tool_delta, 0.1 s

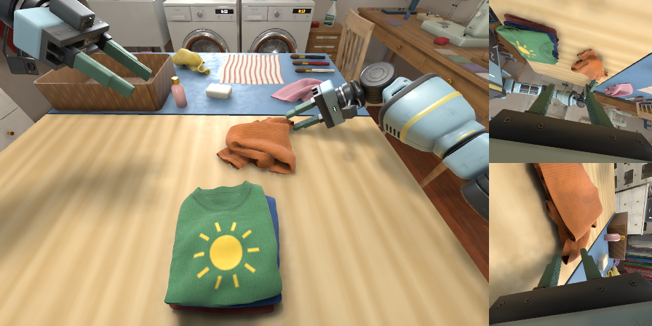R 140 337 463, -82 56 9, -56 -83 4, 38. L -180 150 318, 76 64 -9, 4 9 100, 59. Base. Camera 1173, 0 74 67, 100 0 0

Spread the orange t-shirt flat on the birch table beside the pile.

R500507510 L500500500
